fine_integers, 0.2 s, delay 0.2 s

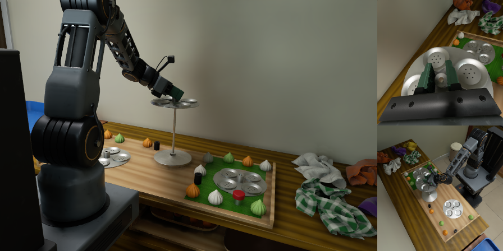R 553 -56 287, 50 -73 -47, -82 -57 1, 24. Base. Camera -344 -404 466, 91 30 -30, 33 -94 7
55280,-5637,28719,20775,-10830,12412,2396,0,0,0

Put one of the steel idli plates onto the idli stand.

55328,-5783,27839,20773,-10832,12410,45,-4,0,-3
